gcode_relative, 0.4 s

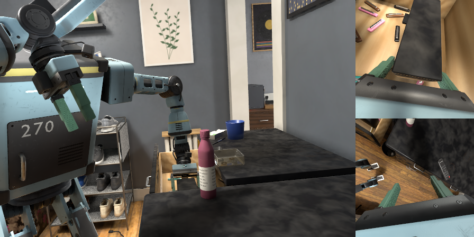R 428 -85 1106, 32 18 -93, 95 -5 32, 80. L 212 480 687, 51 -52 -69, -71 -70 1, 102. Camera 954 -360 1178, -67 73 -15, 75 66 -7

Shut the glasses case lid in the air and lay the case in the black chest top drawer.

T2 G91 G1 X-10.2 Y10.0 Z41.1
